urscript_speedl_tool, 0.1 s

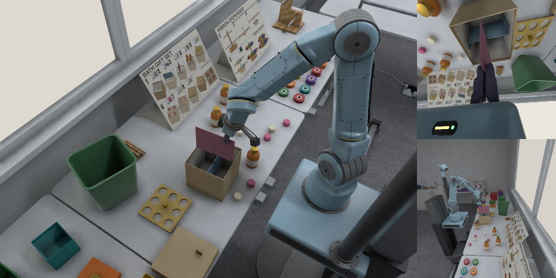R 64 815 696, -18 98 10, -46 0 -89, 2. Base. Camera 1093, 0 76 65, 100 -1 0

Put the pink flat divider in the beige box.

speedl(in_tool([0.009, 0.001, 0.031, -0.04, -0.07, 0.01]), a=5)
rq_move(255)
set_base([0.000, 0.000, 0.00])
